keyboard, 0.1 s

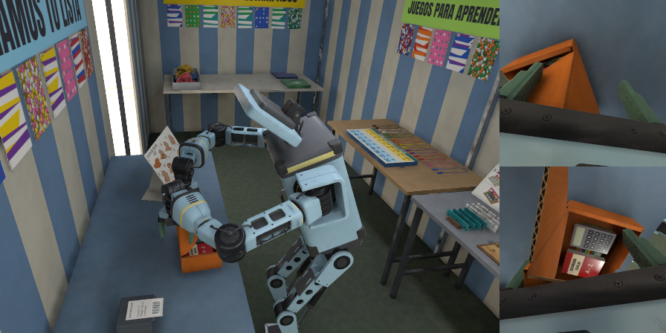R -249 880 1287, 0 100 -1, 72 1 69, 110. L -249 882 1091, 0 100 0, -96 0 29, 110. Base. Camera 1041, 2 46 89, 100 -4 0

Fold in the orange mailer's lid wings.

R> a14 r4 w12 k2
